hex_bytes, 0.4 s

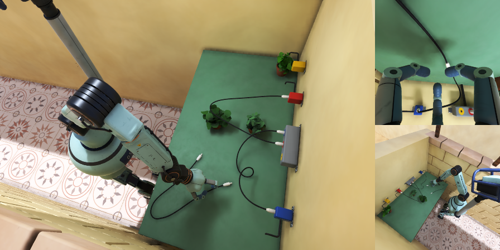R -51 966 220, 50 86 -8, 52 -22 82, 33, tips 0 -24 132, 21 12 132, -21 12 132. Base. Camera 1043, -13 87 48, 99 15 0

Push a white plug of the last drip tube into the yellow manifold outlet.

719A099A260F86159AC4C800800800800800800800800800800800800
